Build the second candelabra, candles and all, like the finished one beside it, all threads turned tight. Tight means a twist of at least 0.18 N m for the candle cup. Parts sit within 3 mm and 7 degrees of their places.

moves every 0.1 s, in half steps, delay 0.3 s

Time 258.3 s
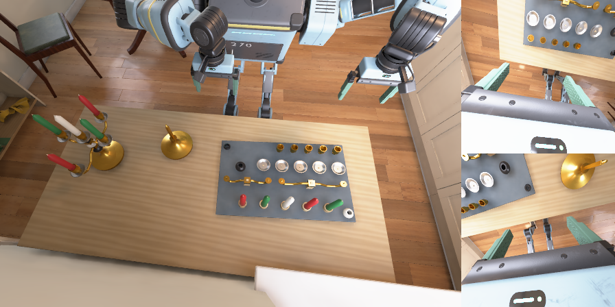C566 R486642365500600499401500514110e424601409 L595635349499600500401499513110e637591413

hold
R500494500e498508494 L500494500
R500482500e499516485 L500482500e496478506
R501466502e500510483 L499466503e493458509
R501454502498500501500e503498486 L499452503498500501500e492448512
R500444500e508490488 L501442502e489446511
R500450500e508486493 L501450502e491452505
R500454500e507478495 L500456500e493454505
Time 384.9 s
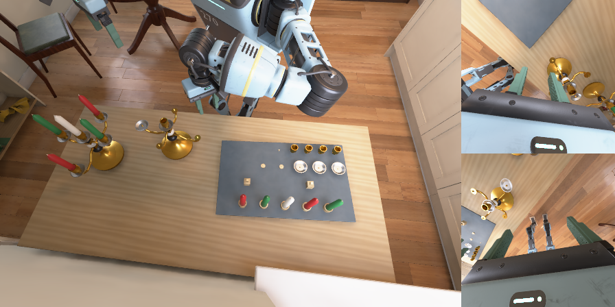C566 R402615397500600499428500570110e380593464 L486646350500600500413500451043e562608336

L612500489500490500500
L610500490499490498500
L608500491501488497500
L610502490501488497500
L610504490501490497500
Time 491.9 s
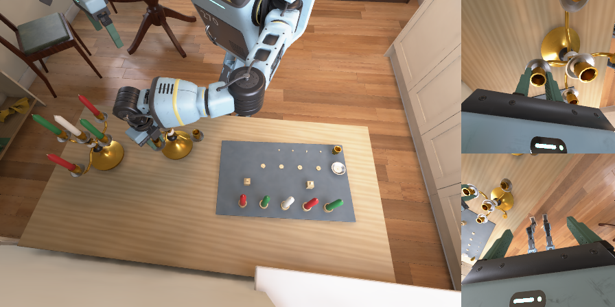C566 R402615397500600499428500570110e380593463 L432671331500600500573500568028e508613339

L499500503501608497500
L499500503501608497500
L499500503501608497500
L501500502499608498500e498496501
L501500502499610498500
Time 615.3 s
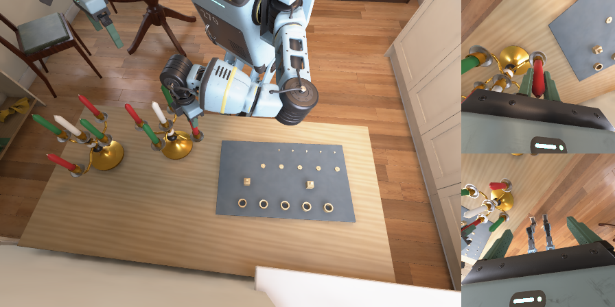C566 R402615397500600499428500570110e380592464 L465661346500600500561500421020e539617333

hold
hold
hold
hold
L500500500500500500500
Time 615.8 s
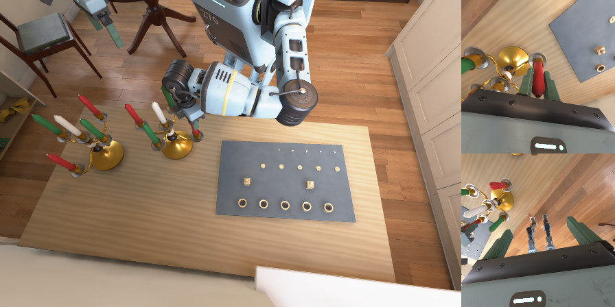C566 R402615398500600499428500570110e380592464 L465663346500600500561500421020e540619333

hold
hold
hold
L500500500500500500512
hold
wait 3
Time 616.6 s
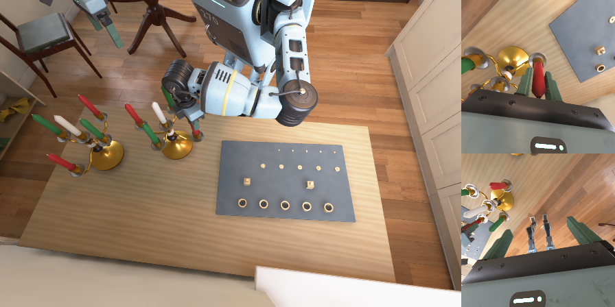C566 R402615398500600499428500570110e380592464 L465663346500600499561500421031e540619333

hold
L500492500
L501480502
L501460502
L500442500
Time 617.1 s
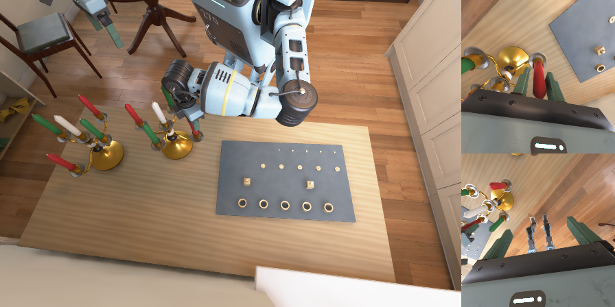C566 R402615397500600499428500570110e380592464 L465663346500600500561500421032e540619333

L500432500
L504434505e500454500
L524444523e520450501
L549456543e535468502
L565476558e546488502
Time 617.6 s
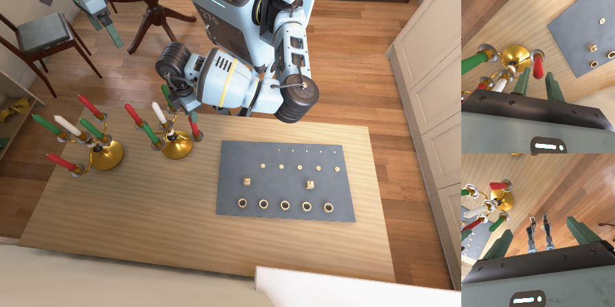C566 R402615397500600499428500570110e380592464 L465650346500600500561500421032e538614333

L570488565e548494503
L570492565e549494505
L563494559502500499540e545492506
L547496544502500499540e530494506
L528498528502500499540
